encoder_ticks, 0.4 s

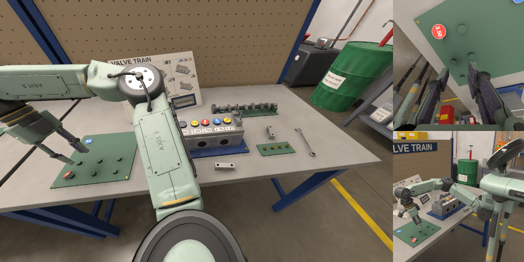R joints -7 117 -91 83 -56 109 25, 538 361 100, -13 -30 -94, 92 -38 0, 37. Torso joints 587. Base. Head -7 45. Camera 237 -10 460, 70 -9 -70, -12 -99 0
1965,3374,1008,2996,1416,3291,2328,37,587,0,0,2048,1969,2557

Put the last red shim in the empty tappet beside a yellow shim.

1816,3330,920,2858,1411,3282,2362,37,589,0,0,2048,1969,2557
